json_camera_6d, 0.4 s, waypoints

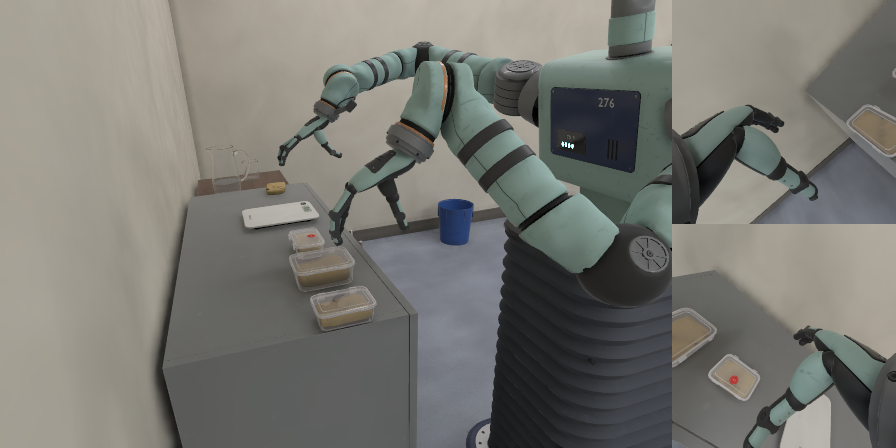R -59 -146 1025, 11 96 25, -97 16 -19, 81, tips 13 -31 89, 18 110 90, 3 111 90. L 49 8 593, 6 93 36, 96 -15 23, 81, tips 13 10 103, 18 -89 104, 3 -90 105. Camera 443, -6 -93 -36
{"right": {"position": [-0.059, -0.146, 1.025], "rotation": [0.220, 0.225, -0.949, -0.969, 0.164, -0.185], "gripper": 0.081, "thumb": [0.013, -0.031, 0.089], "index": [0.018, 0.110, 0.090], "middle": [0.003, 0.111, 0.090]}, "left": {"position": [0.049, 0.008, 0.593], "rotation": [-0.268, -0.330, 0.905, 0.961, -0.154, 0.229], "gripper": 0.081, "thumb": [0.013, 0.010, 0.103], "index": [0.018, -0.089, 0.104], "middle": [0.003, -0.090, 0.105]}}

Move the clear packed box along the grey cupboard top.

{"right": {"position": [-0.084, -0.126, 0.992], "rotation": [0.262, 0.331, -0.907, -0.963, 0.153, -0.222], "gripper": 0.081, "thumb": [0.013, -0.031, 0.089], "index": [0.018, 0.110, 0.089], "middle": [0.003, 0.110, 0.091]}, "left": {"position": [0.050, 0.007, 0.594], "rotation": [-0.268, -0.331, 0.905, 0.961, -0.153, 0.229], "gripper": 0.081, "thumb": [0.013, 0.010, 0.103], "index": [0.018, -0.089, 0.104], "middle": [0.003, -0.090, 0.105]}}
